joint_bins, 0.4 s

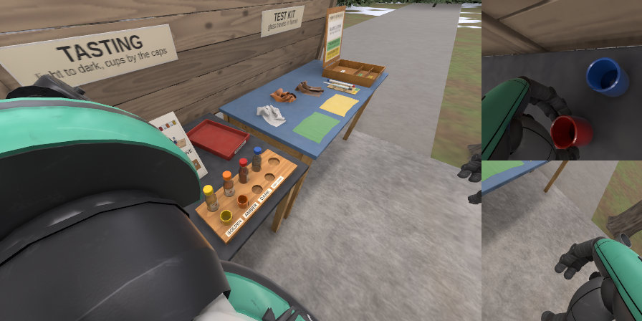R joints 81 49 -68 110 -121 81 -130, 519 -135 312, 0 0 -100, 99 14 0, 50, tips 15 14 124, 24 79 125, 6 79 126, -10 40 66, -21 39 59. L joints 35 93 -97 46 111 -54 87, 58 810 40, 3 -22 -97, 72 -67 18, 34, tips 14 -20 124, 24 -70 126, 6 -68 125, -10 -41 59, -21 -40 53. Torso joints 347. Base. Head 45 45. Camera 73 57 584, 48 50 -72, 71 -71 -3

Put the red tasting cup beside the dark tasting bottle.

128 128 128 128 128 128 128 134 128 128 128 128 128 128 128 128 128 128 128 128 128 128 128 131 144 137 145 116 122 131 50 129 128 128 127 128 127 128 128 128 128 127 127 128 127 127 128 128 128 128 128 128
